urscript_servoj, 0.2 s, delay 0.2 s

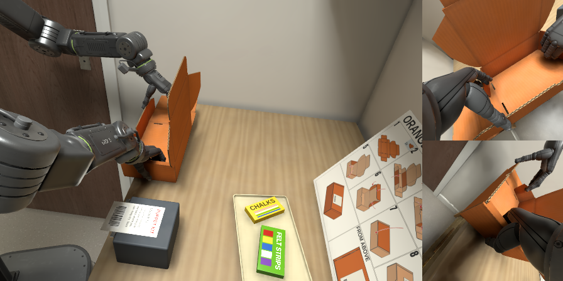R joints 67 31 -111 94 29 -30 28, 487 -47 871, 24 -13 -96, 40 92 -3, 5, tips 12 31 103, 14 49 104, 4 49 103, -10 49 101, -23 50 91. L joints 26 35 -35 98 44 -64 13, 532 159 949, -9 -12 -99, -92 40 4, 81, tips 12 12 103, 17 -89 104, 4 -89 105, -12 -92 102, -23 -88 86. Torso joints 863. Base. Camera 482 -645 1442, 21 77 -60, 97 -21 7
servoj([1.1614, 0.5465, -1.9353, 1.6418, 0.5111, -0.5226, 0.4802]) # right
rq_move(238) # right
set_thumb([0.012, 0.031, 0.103]) # right
set_index([0.014, 0.049, 0.104]) # right
set_middle([0.004, 0.049, 0.103]) # right
set_ring([-0.010, 0.049, 0.101]) # right
set_little([-0.023, 0.050, 0.091]) # right
servoj([0.4564, 0.6090, -0.6068, 1.7054, 0.7659, -1.1144, 0.2186]) # left
rq_move(0) # left
set_thumb([0.012, 0.012, 0.103]) # left
set_index([0.017, -0.089, 0.104]) # left
set_middle([0.004, -0.089, 0.105]) # left
set_ring([-0.012, -0.092, 0.102]) # left
set_little([-0.023, -0.088, 0.086]) # left
set_torso([0.863])
set_base([0.000, 0.000, 0.0000])

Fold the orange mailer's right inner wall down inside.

servoj([1.2334, 0.4823, -2.0042, 1.6047, 0.6755, -0.5612, 0.4189]) # right
rq_move(255) # right
set_thumb([0.015, 0.056, 0.091]) # right
set_index([0.017, 0.031, 0.097]) # right
set_middle([0.004, 0.040, 0.099]) # right
set_ring([-0.011, 0.046, 0.100]) # right
servoj([0.4570, 0.6079, -0.6037, 1.7187, 0.7539, -1.1224, 0.2377]) # left
set_thumb([0.015, 0.006, 0.105]) # left
set_middle([0.000, -0.091, 0.105]) # left
set_ring([-0.008, -0.086, 0.103]) # left
set_little([-0.024, -0.089, 0.085]) # left
set_base([0.000, 0.000, -0.0001])
